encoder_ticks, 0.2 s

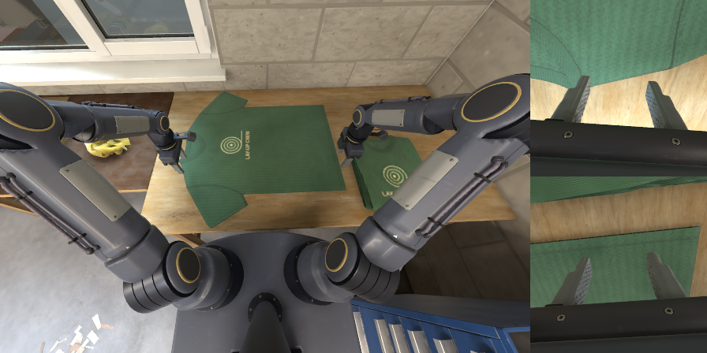R joints 22 34 9 99 -34 48 -81, 463 -330 830, 0 0 -100, -100 2 0, 60. L joints 16 33 5 101 -31 46 -79, 463 306 831, 0 0 -100, -100 -2 0, 60. Torso joints 472. Base. Head -2 61. Camera 38 -3 1468, 48 -2 -87, -4 -100 0
2303,2429,2155,3174,1663,2590,1132,60,2229,2428,2101,3193,1692,2570,1150,60,472,0,0,2048,2020,2741

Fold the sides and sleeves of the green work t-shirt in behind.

2308,2434,2156,3172,1660,2588,1119,60,2234,2434,2102,3190,1689,2567,1138,60,472,0,0,2048,2020,2741
